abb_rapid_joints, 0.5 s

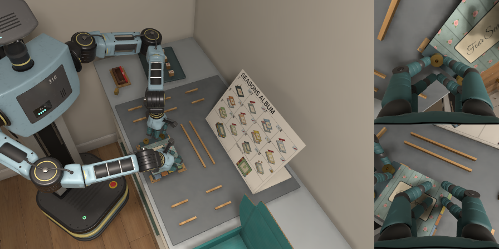R joints 74 1 -88 54 -79 50 -131, 547 157 73, 6 64 -77, 100 -9 0, 17, tips 19 -16 131, 19 17 131, -19 16 131, -19 -16 131. L joints 70 61 -82 116 -103 85 -28, 417 231 62, 0 0 -100, 12 -99 1, 18, tips 19 17 131, 19 -17 131, -19 -7 128, -19 7 128. Torso joints 674. Base. Camera 903 -374 1132, -30 53 -79, 84 54 4
T_ROB_R: MoveAbsJ [74.3,0.8,-87.6,54.4,-78.8,49.7,-131.3], vmax, fine, tool0;
T_ROB_R: g_MoveTo 16.6;
T_ROB_R: Set_thumb [18.7,-16.2,130.6];
T_ROB_R: Set_index [18.6,16.5,131.2];
T_ROB_R: Set_middle [-18.6,16.1,131.1];
T_ROB_R: Set_ring [-18.6,-16.0,131.2];
T_ROB_L: MoveAbsJ [69.8,61.2,-81.8,116.3,-102.8,85.4,-28.5], vmax, fine, tool0;
T_ROB_L: g_MoveTo 18.5;
T_ROB_L: Set_thumb [19.2,17.4,131.1];
T_ROB_L: Set_index [18.6,-17.2,131.0];
T_ROB_L: Set_middle [-18.6,-6.9,127.7];
T_ROB_L: Set_ring [-18.6,7.2,127.8];
Set_torso [673.5];
Set_base [0.0,0.0,0.0];

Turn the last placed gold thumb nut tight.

T_ROB_R: MoveAbsJ [73.7,0.4,-87.7,53.5,-78.9,49.3,-132.0], vmax, fine, tool0;
T_ROB_R: g_MoveTo 16.9;
T_ROB_R: Set_thumb [18.7,-16.1,130.3];
T_ROB_R: Set_index [18.6,16.5,131.6];
T_ROB_R: Set_middle [-18.6,18.6,131.9];
T_ROB_R: Set_ring [-18.6,-19.6,132.9];
T_ROB_L: MoveAbsJ [70.2,62.2,-82.2,116.2,-102.8,85.0,-49.1], vmax, fine, tool0;
T_ROB_L: g_MoveTo 3.3;
T_ROB_L: Set_thumb [18.1,7.1,127.9];
T_ROB_L: Set_index [18.6,-2.1,125.0];
T_ROB_L: Set_middle [-18.6,-2.9,126.3];
T_ROB_L: Set_ring [-18.6,3.3,126.3];
